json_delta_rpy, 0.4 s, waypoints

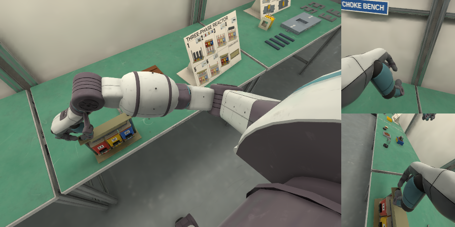R 539 79 933, 0 0 -100, 50 86 0, 4, tips 25 40 133, 27 74 135, 9 56 87. L 758 480 1145, 52 -52 -67, -84 -43 -32, 18, tips 24 -31 134, 25 -86 135, 8 -54 93. Base. Camera 128 -41 1500, 45 -32 -83, -58 -82 0

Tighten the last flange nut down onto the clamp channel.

{"right": {"position": {"x": 0.1, "y": 0.0, "z": 0.2}, "grip": 0.00, "thumb": {"thumb_x": -14.9, "thumb_y": 5.3, "thumb_z": 0.2}, "index": {"index_x": 11.8, "index_y": -4.8, "index_z": 0.3}, "middle": {"middle_x": 0.0, "middle_y": 0.0, "middle_z": -0.8}}, "left": {"position": {"x": -0.1, "y": 0.1, "z": -0.2}, "rotation": {"roll": 0.0, "pitch": 0.1, "yaw": -0.1}, "grip": 0.16, "thumb": {"thumb_x": 0.0, "thumb_y": 0.7, "thumb_z": 0.0}, "index": {"index_x": -0.3, "index_y": -0.1, "index_z": 0.0}, "middle": {"middle_x": 0.0, "middle_y": 0.0, "middle_z": 0.1}}}
